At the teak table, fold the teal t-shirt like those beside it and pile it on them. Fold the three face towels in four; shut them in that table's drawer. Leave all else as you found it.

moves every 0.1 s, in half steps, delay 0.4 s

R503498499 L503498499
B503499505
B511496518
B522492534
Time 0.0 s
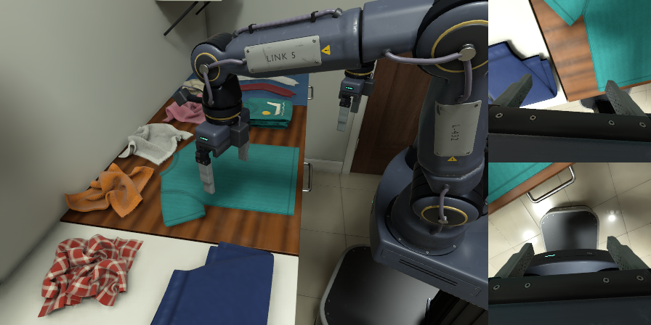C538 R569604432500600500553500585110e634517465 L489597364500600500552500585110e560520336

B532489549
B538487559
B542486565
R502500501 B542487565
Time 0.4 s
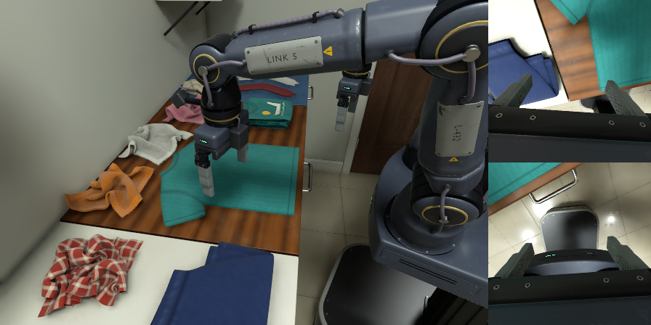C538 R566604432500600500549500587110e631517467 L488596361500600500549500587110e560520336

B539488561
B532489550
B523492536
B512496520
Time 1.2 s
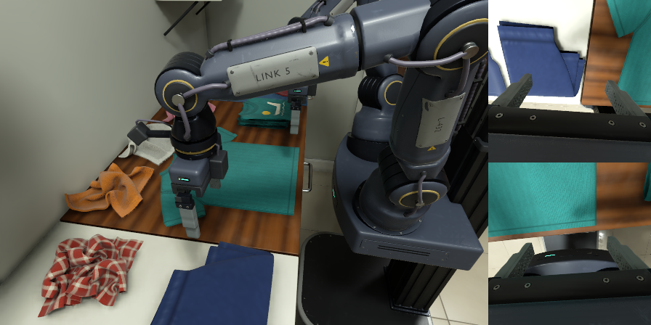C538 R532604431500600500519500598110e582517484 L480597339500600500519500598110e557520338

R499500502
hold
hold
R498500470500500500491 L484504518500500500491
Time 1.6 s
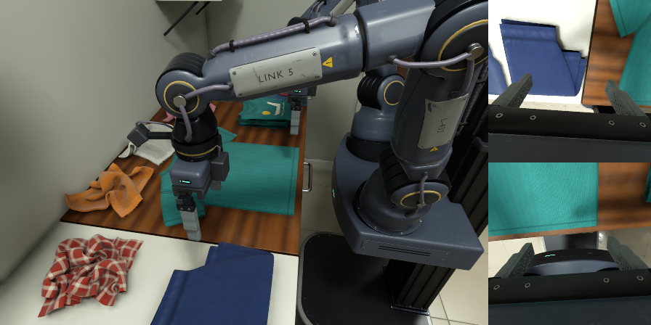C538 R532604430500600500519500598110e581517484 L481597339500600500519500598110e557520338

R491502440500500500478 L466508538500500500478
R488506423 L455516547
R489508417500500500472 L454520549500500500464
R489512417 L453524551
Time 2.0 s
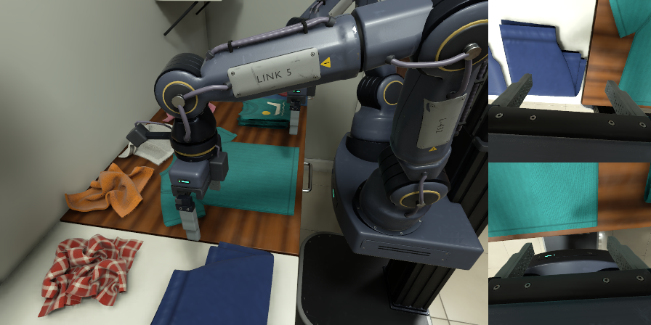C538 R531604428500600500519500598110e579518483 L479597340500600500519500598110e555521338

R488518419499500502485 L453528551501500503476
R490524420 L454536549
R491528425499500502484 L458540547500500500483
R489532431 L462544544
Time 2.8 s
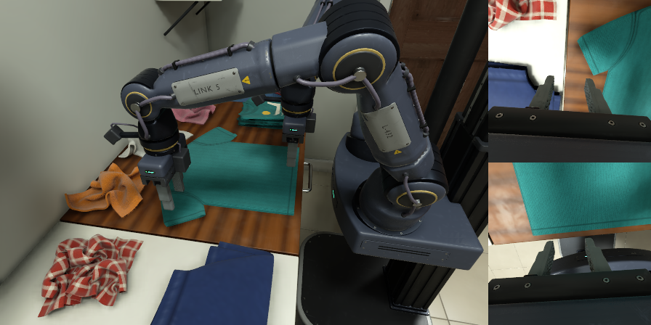C538 R526612394500600501519499598044e559523461 L459610360501600500519500598043e535529346

R494544472499500502500 L486550522
R497548479e477526473 L492546516
R501548484 L494542513
R500530493 L497526508
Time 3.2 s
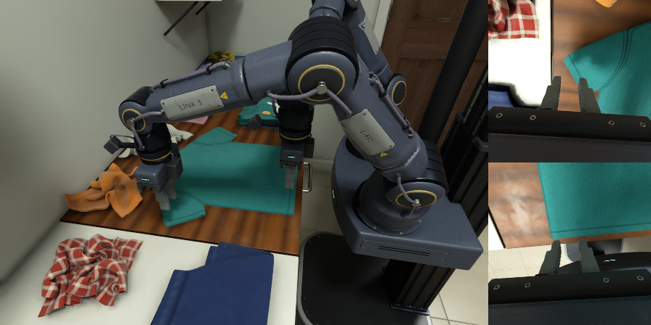C538 R524621383501600500519500598026e552529449 L453621367500600500519499598025e526535351

hold
hold
hold
hold
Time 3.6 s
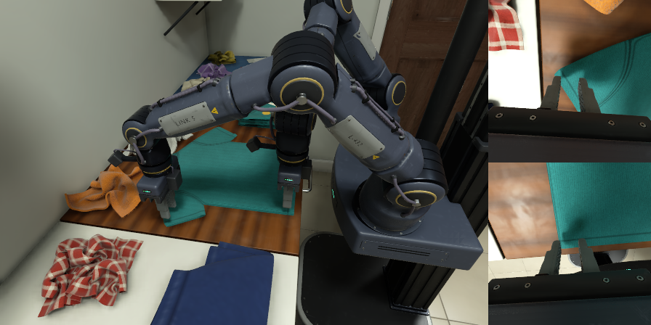C538 R523631378500600500519500598026e548534443 L451631371500600501519499598025e520540353

R503498502 L503498502
R503496502 L503496502
L503496502
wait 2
R505508503 L502506501
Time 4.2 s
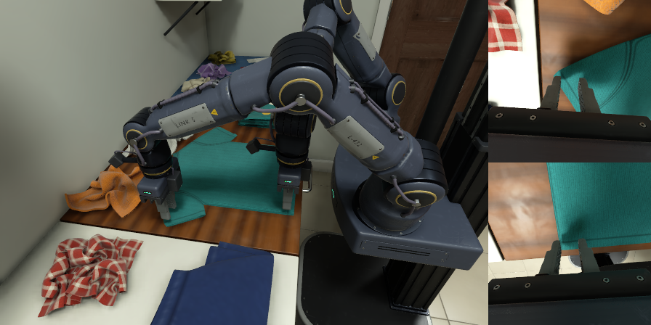C538 R523631378500600500519500598026e547535442 L451631371500600501519499598025e520540353

R507518504 L502516501
R507522504 L503520499
R505520503 L503520499
R503516502 L502516501
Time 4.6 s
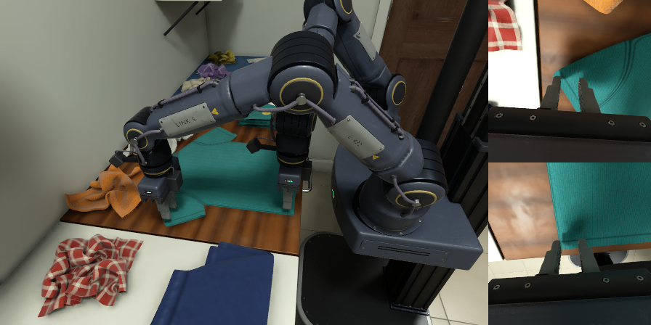C538 R523631378500600500519500598026e548535442 L451631371500600501519499598025e520540353

R502512501 L502512501
R502508501 L503506502
R502506501 L503506502
hold
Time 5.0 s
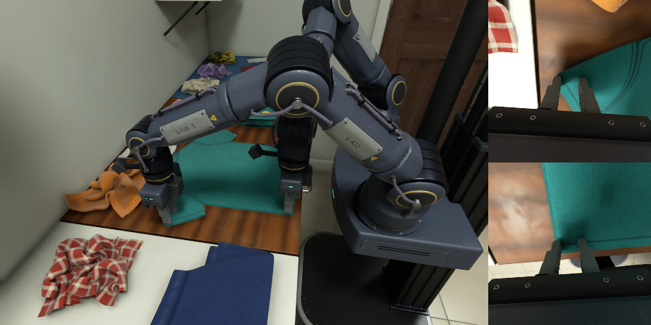C538 R524636379500600500519500598026e547536441 L451636371500600501519499598025e519541353

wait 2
R502504501500500500493 L502504501500500500493
R502504504500500500490 L503502502500500500490
R502502504500500500490 L502502504500500500490
R503502507500500500490 L503502507500500500490
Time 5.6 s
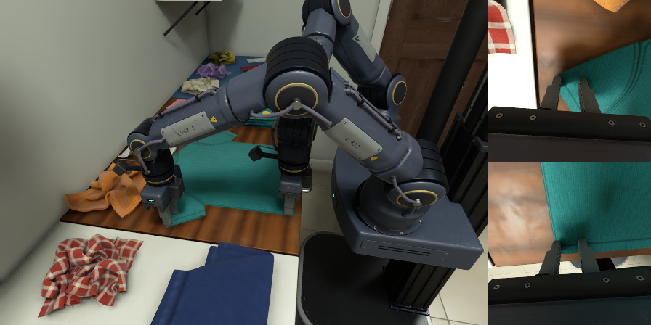C538 R524637379500600500519500598026e546536441 L451637371500600500519500598025e518542353

R503502509500500500490 L503502509500500500492
R503504509500500500492 L505502510500500500492
R503504509500500500495 L505502510500500500492
R503504509 L503502509
R503504509 L503502509500500500495
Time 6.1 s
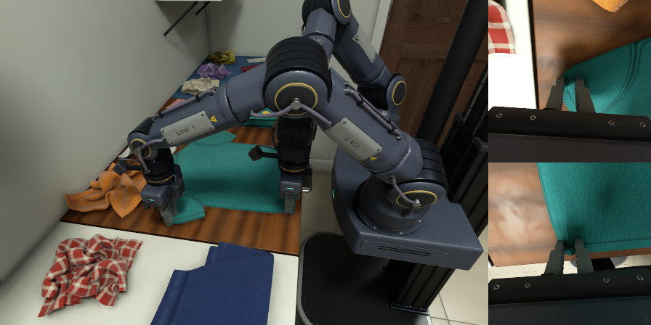C538 R524637379500600500519500598011e546536441 L451637371500600500519500598016e518542354

R503504509 L503502509
hold
R501504506500500500490
hold
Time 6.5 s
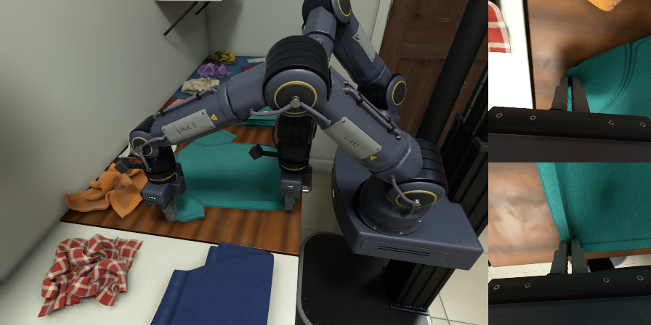C538 R524637381500600500519500598005e547535442 L451637373500600500519500598000e518542354

hold
R502498504 L504492505
R503492507 L503482507
R503486507 L503472507
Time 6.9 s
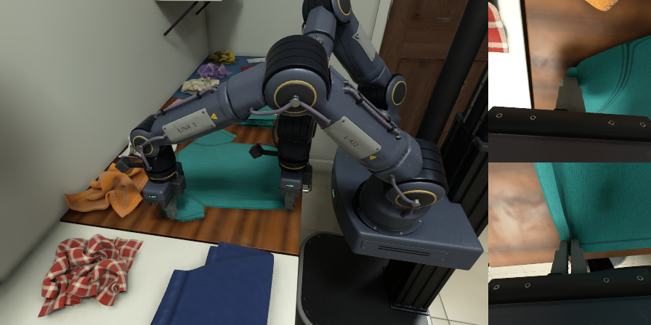C538 R524637381500600500519500598004e547535443 L451637373500600500519500598000e518542355

R504482505 L503468507
R504484505 L503468507
R504488505 L503474507
R502492504 L502486504
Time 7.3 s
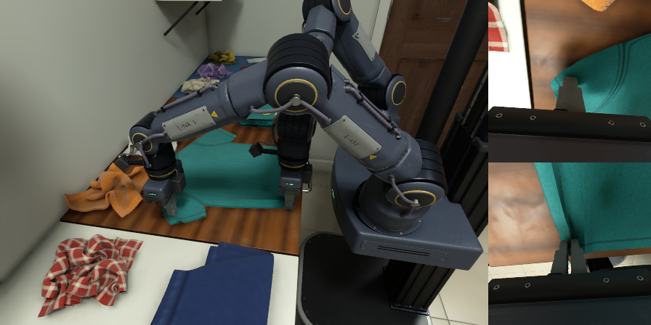C538 R524636382500600500519500598004e547535443 L451635374500600500519500598000e519541355

hold
hold
hold
hold
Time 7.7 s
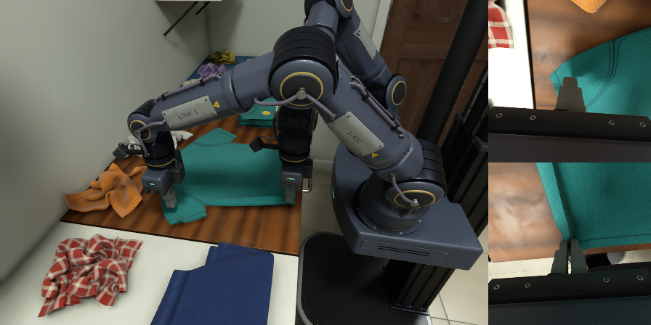C538 R525633383500600500519500598004e548533445 L452629375500600500519500598000e521539355

L509500501500500500517
L515504503500500500540
L515510503
L511516502
L506526502
L503532502
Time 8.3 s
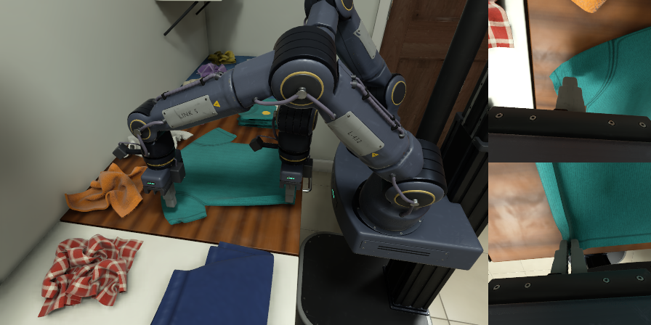C538 R525633383500600500519500598004e548533445 L452629375500600500519500598000e521538355

L503526502
L502514501
L502506501
hold
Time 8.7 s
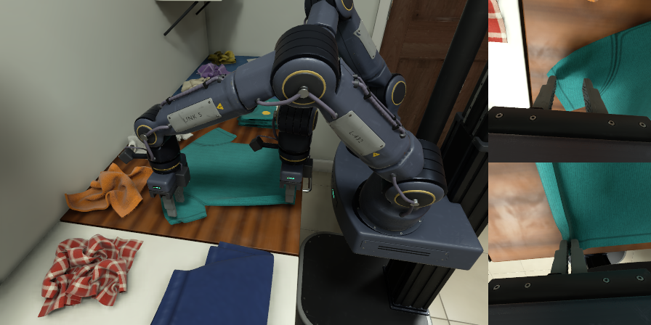C538 R525633383500600500519500598004e548533445 L454633375500600500519500598040e521539355

L502502501500500500492
hold
hold
hold
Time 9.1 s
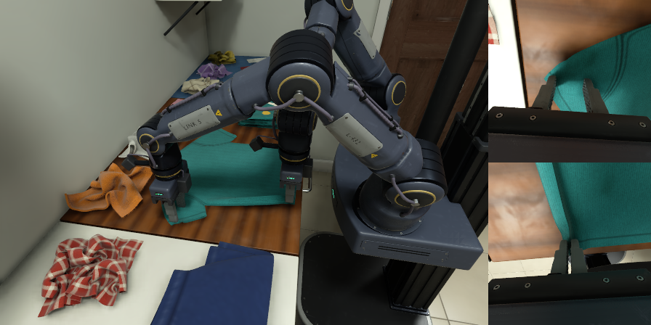C538 R525633383500600500519500598004e548533445 L454637375500600500519500598040e520540355

hold
hold
L503502502500500500494
L504502505
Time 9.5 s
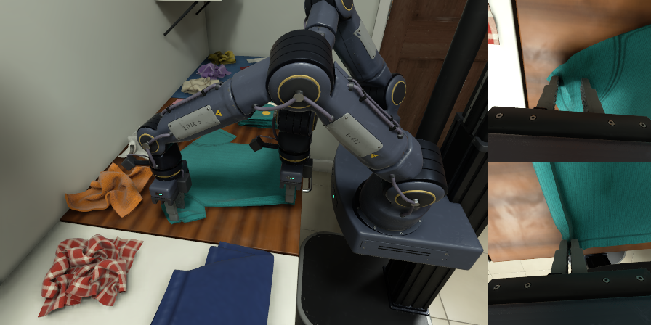C538 R525633383500600500519500598004e548533445 L454637375500600500519500598032e520540355

L505502508500500500493
L505502510
L503502509500500500494
L503502509
L505502510500500500495
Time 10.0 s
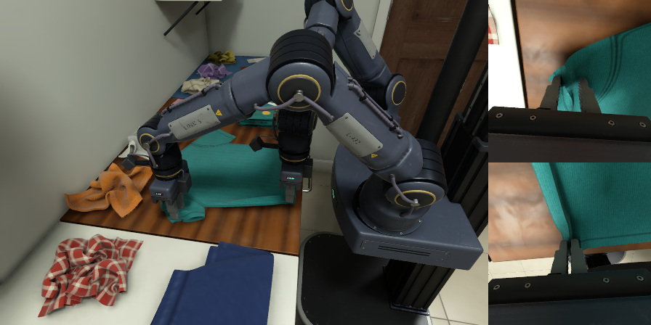C538 R525633383500600500519500598004e548533445 L454637375500600500519500598020e520540355

L504502512
L503502509500500500495
L505502510
L505502510
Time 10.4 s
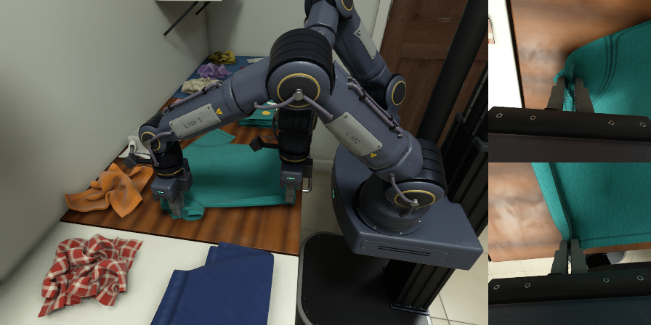C538 R525633383500600500519500598004e548533445 L455637377500600500518500598008e520540356

L503502509
L503502507
hold
hold
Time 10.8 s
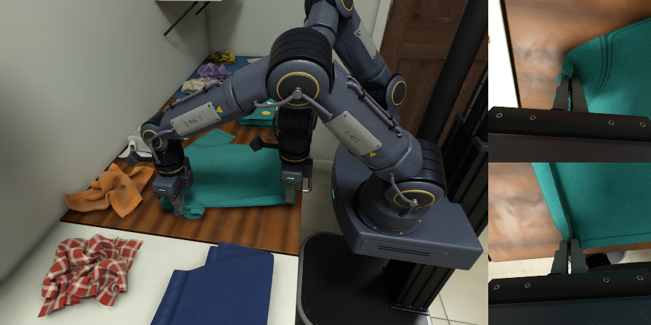C538 R525633383500600500519500598004e548533445 L455637379500600499518501598003e520540357

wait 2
R502496501 L504486505
R502494504 L505470508
R504492505 L503460509
R504492505497500501500 L504458512
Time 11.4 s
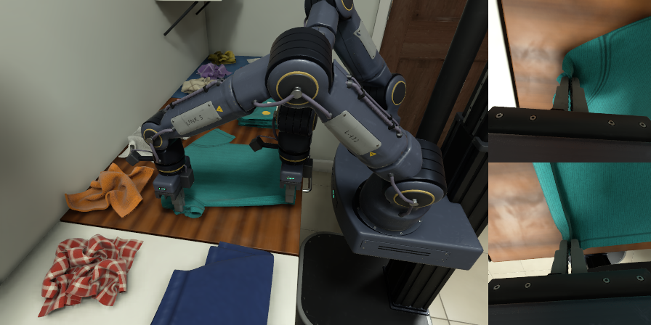C538 R525633383500600500519500598004e548533445 L455637379500600499518501598003e520540357

R503494507494500501500 L506454520497500501500
R502494508494500501500 L506454528494500501500
R503492509493500503500 L507460533492500502500
R505492510492500502500 L510462540490500501500
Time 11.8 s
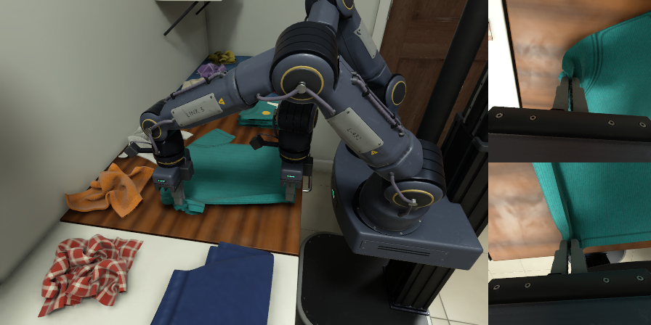C538 R525632383500600500519500598004e549533446 L455631380500600500518500598003e522538357

R504492512489500502500 L512466548489500502500
R503494514487500501500 L511474550489500502500
R506494516487498501500 L511482553489500502500
R506496516489500502500 L512490551487500501500
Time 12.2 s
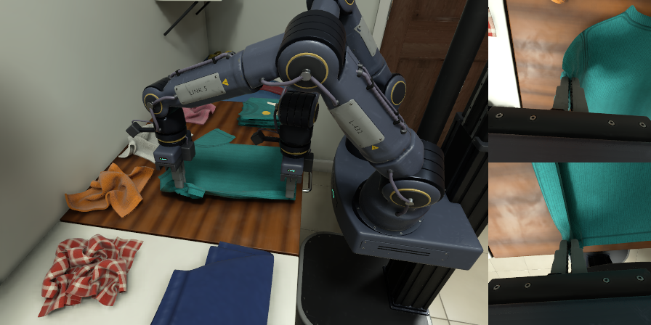C538 R525631385499600495519505598004e550531449 L457622387499600495518505598003e525535361

R505498515488500504500 L512496548486500503500
R503500514488500504500 L510502547488500504500
R503500514489500502500 L509502541489500502500
R504500512490500501500 L509502534492500502500
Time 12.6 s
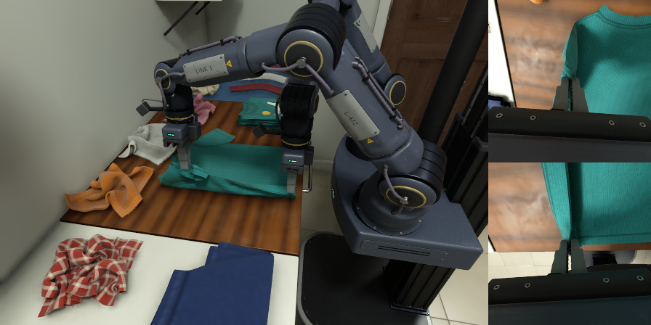C538 R526630388498599486518514597004e551529456 L459617398497599487518514597003e526534369

R503500507 L506502520
L503500507
L503500499500500500500
hold
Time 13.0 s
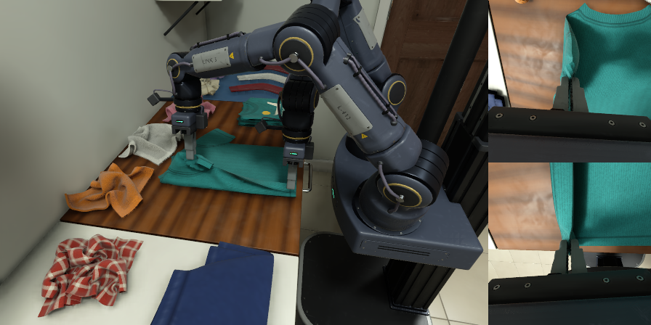C538 R526630391496597478518523596004e553527462 L461617408496597477518523596003e525535379

hold
hold
R503500499
L501500498
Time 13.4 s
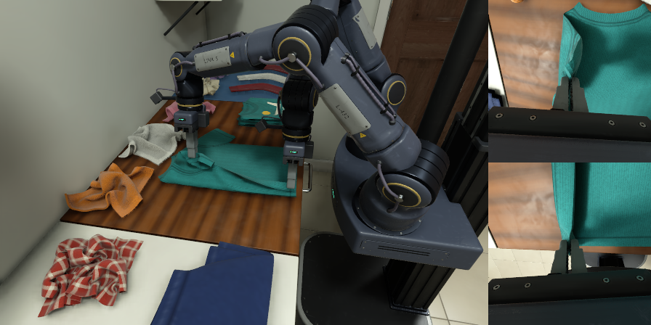C538 R526630392496597476518524595004e553527464 L461618409495597477518524595003e525536381

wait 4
R502500504493500503500 L505504515492500502500
R503502509486500503500 L508508529486500503500
R505502515482500503500 L508514536483500504500
R503504514481500504500 L507518533481500504500
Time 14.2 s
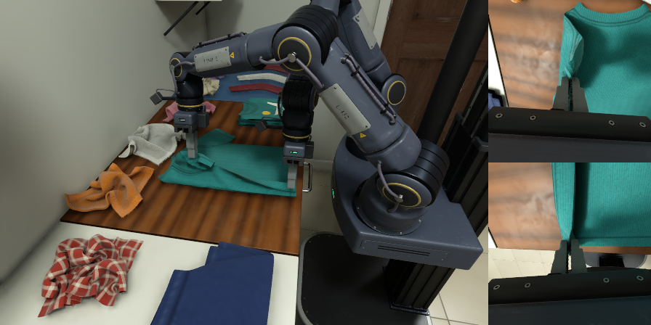C538 R526630392496597477518524595004e553527464 L461618409495597477518524595003e525536381

R503506514481500504500 L509526534478500505500
R505504515478500505500 L509528534478500505500
R505506515476500504500 L508532529478500505500
R504508512476500504500 L505536525478500505500
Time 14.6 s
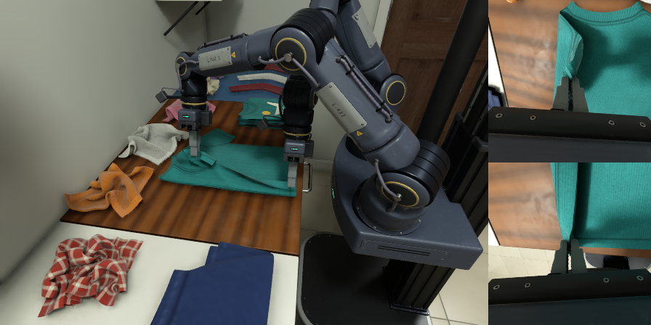C538 R527630393494595468518532593004e554527469 L462620414494595469517532593003e525539388

R503508509479500503500 L506534520481500504500
R505508508482500503500 L506526513483502504500
R504506505486500503500 L505520508486502503500
R502504504489500502500 L504516505489500502500
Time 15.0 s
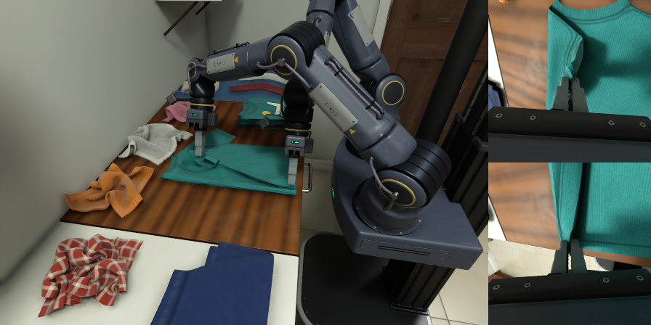C538 R527632397491588453516548586004e554528478 L463626421491588453516548586003e524547401

R502502501
L500500500497500501500
R502500497499500502500
hold
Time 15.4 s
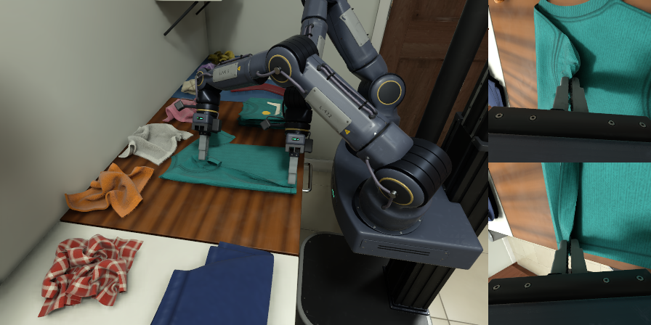C538 R528634399489580442515559579004e552532486 L464633425489581442515559579003e524555410

hold
hold
hold
hold
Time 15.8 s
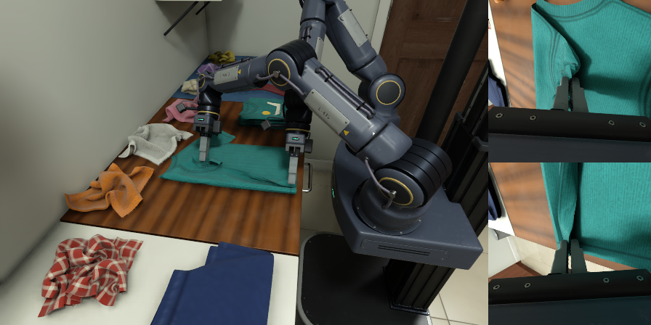C538 R528634399488579439515562577004e551533488 L464634425488579439515562577003e524557412

L502498497
hold
hold
hold
R501498498500500500510 L501500498500500500510
R501498498500500500508 L501500498500500500509
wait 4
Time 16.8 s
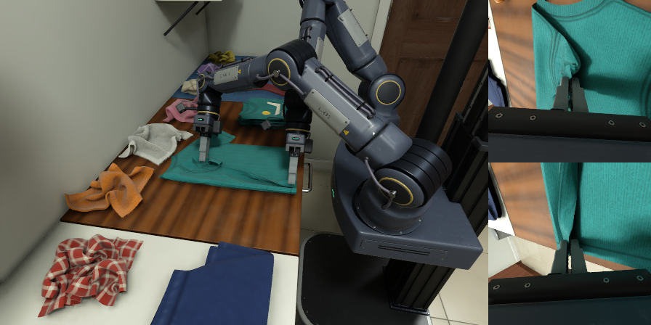C538 R528634399488579439515562577004e551533488 L464634425488579439515562577003e524557412

R501500498500500500510 L501496498500500500510
R501498498
R502494501 L502494501
R504492505 L503492507
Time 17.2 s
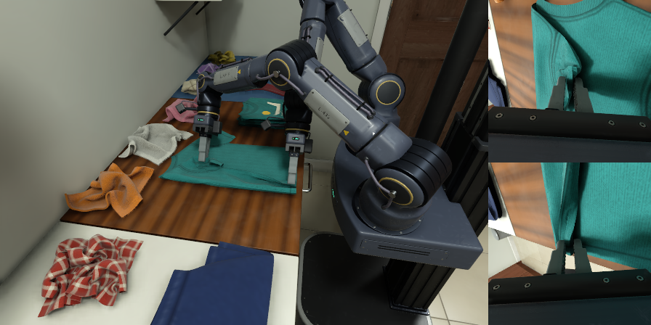C538 R528634399488579439515562577012e551533488 L464634425488579439515562577012e524557412

R504492512 L506490513
R506492520 L506490520
R508488524 L505488525
R509484527 L507484526
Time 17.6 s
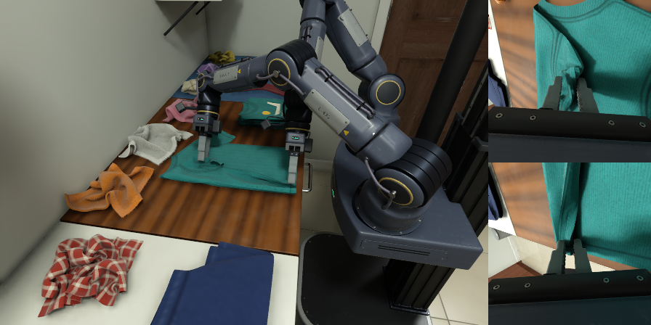C538 R528633399488578439515562577014e551533488 L464633425489579439515562577022e524557412

R507476526 L507476526
R505468522 L506466523
R505470515e524502530 L505470515
Re509504515 L504484505
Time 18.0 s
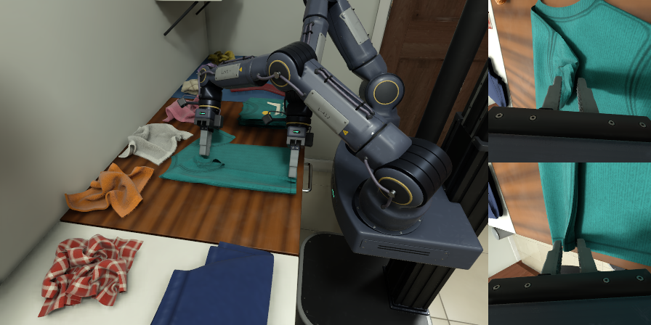C538 R529631404488579439515562577022e555533493 L465631430488579439515562577022e525559414

hold
hold
hold
R502494504506500499503 L502496494502506497500
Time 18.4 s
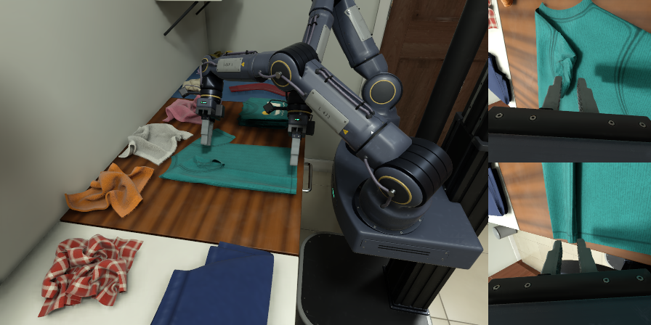C538 R530625409488579439515562577022e561532501 L466625435488579439515562577022e526560416

R503488509510500499504 L502494489503512492503
R504486512513500499500 L501492487505516489500
R502488516513500499506 L501492487503516488505
R503488518513500499500 L501492487503518488500
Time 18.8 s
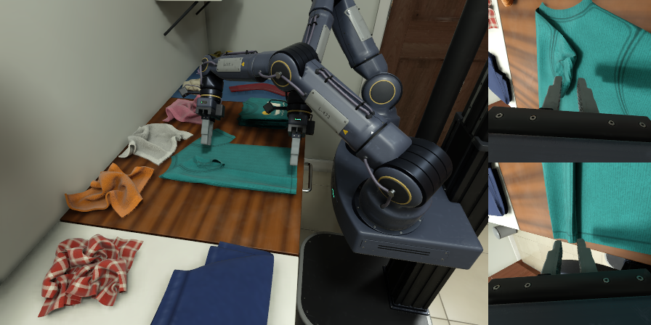C538 R530625409489579440515562577022e561533501 L466625435488579440516562577022e526560416

R503486521514500497503 L501492487504520486503
R503486521515500495500 L503492485504520486500
R504486524515500495503 L502494482504522486500
R503488528516500498500 L502494482505522484500
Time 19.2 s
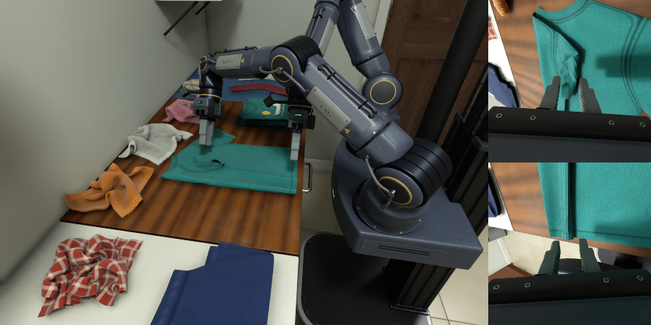C538 R530623412489584447516554583028e566529500 L466624432488581443530558576027e526556413

R502488530516500498500 L502494482505522484504
R503490533516500498500 L501496484505524484500
R502490537516500498500 L500496481505524484500
R500490540514500497500e515498507 L502496482505524484500
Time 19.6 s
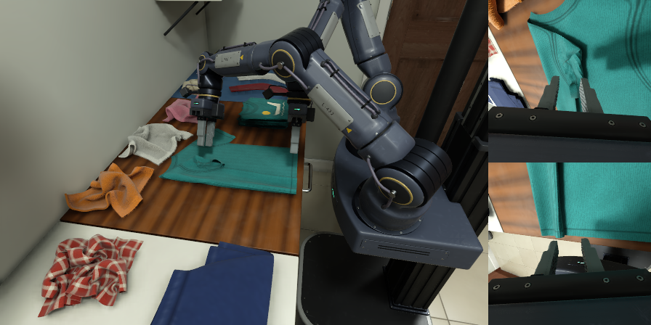C538 R531620418492590457517544588034e570527499 L466623429488584448548551571030e526551408

R498492544514500497500e513500509 L502498482505526484503
R496492547514500497500 L503500481505528484500
R496492550514500497500 L503500481506528487500
R494492553514500497500 L501502479506528487500e490488460
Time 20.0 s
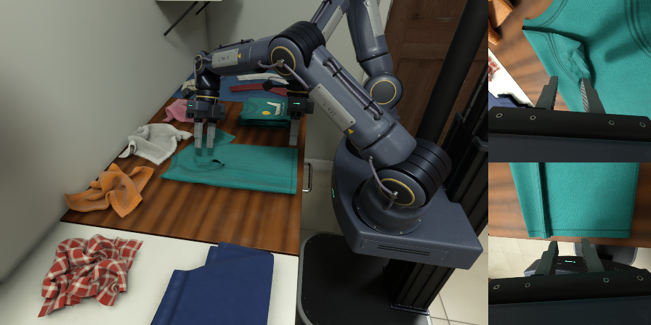C538 R531618425493594467518533593034e576524498 L466622425490588453566541563034e525546401

R493492552516500498500 L501504479508528488500e490490460
R493494552516500498500 L501504479508526488500
R491496554514500497500 L501504479506526487500
R491496551514500497500 L500506481506528487500
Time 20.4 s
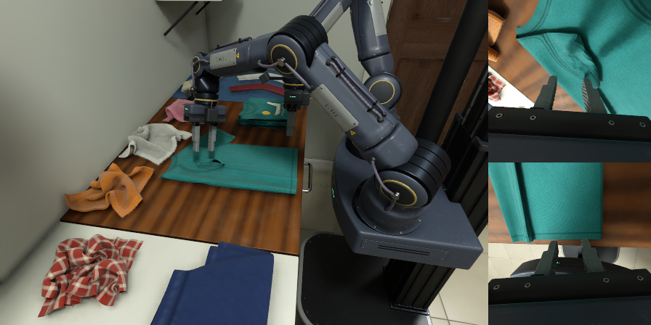C538 R530616437496597477518523595034e580523500 L466622422490591459582531548037e524543395

R491498547513500499500 L502508482506526487503
R492500545510500499500 L502506482508526488500
R492500545506500499500 L501506484508526488500
R491498544506500499500 L501508484505524489500
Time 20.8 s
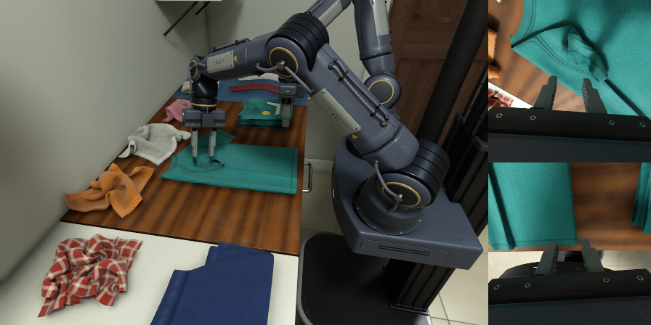C538 R527615449498599487519513597034e583523500 L466624417492593465593520531037e523541386

R490498541506500499500 L501510487505522492500
R490498538506500499500 L503514488505522492500
R491498537504500500500 L503518488504524493500
R492500535504500500500 L501522491504522493500
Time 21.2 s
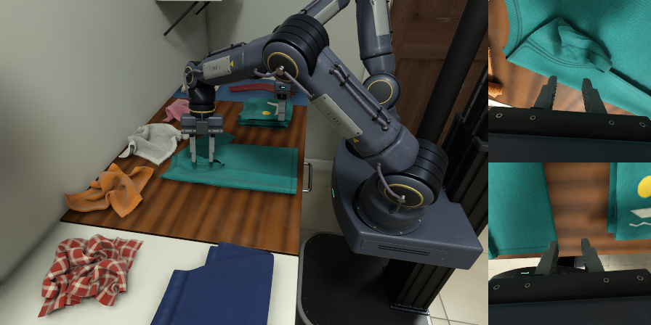C538 R525615459499600494519507598034e585523501 L466625414494596472599510512040e521540380

R491500532504500500500 L501524491506520494500
R490500530504500500500 L501524491505518496500
R493498526 L502522494503516495500
R497498515503500499500 L504516505502510497500
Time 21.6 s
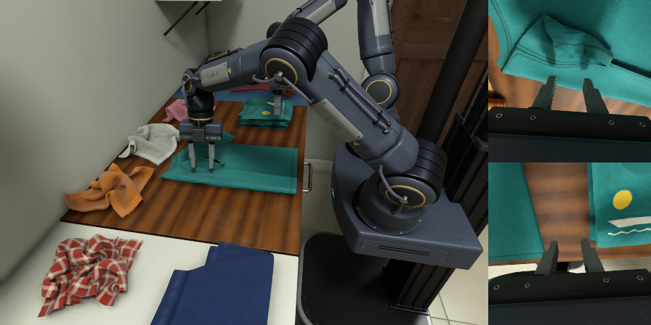C538 R523615468499600497519503598034e586523501 L466629411495597476600503494040e520540375

L505510518
L507504526
L508500529
L508500531
